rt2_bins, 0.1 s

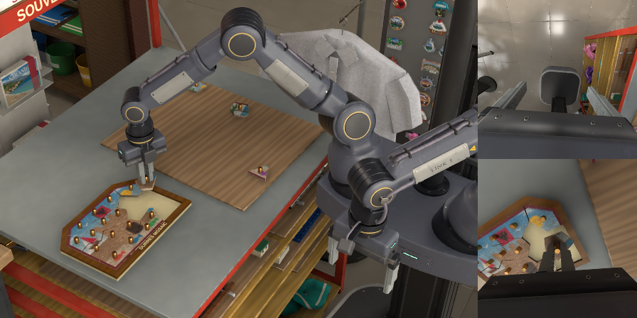R 369 -591 80, 0 0 -100, -95 31 0, 10. L 441 66 236, 0 0 -100, 0 -100 0, 110. Base. Camera 1308 476 1281, -60 -49 -63, -62 78 -1

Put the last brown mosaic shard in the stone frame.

0 139 132 125 127 128 114 255 128 128 128 128 128 128 0 128 128 128
